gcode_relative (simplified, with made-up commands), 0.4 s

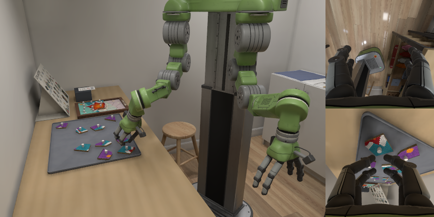R 466 -160 63, 1 -50 -87, 100 1 0, 18, tips 18 -17 146, 18 17 147, -18 17 146, -18 -17 146. L 336 465 96, 0 0 -100, 93 -36 0, 126, tips 18 74 147, 18 -74 147, -18 -74 147, -18 74 147. Base. Camera 1050 674 601, -66 -66 -37, -71 71 -1

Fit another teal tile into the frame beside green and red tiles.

T1 G91 G1 X0.0 Y-2.5 Z-18.9
